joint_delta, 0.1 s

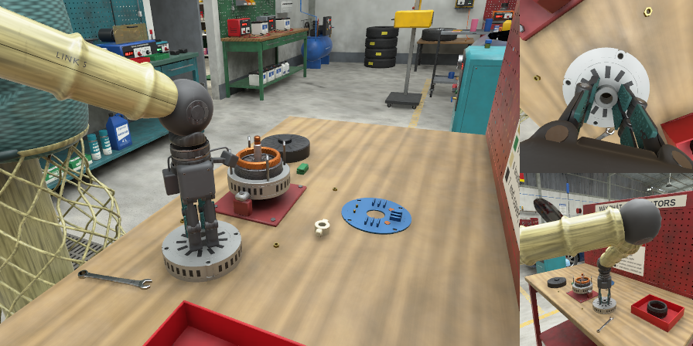R joints 123 63 34 114 -87 -62 18, 632 -418 52, 0 0 -100, 42 -91 0, 34. Torso joints 700. Camera 802 -954 424, -10 90 -42, 100 9 -4

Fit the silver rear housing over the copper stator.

R498497499499499501502484
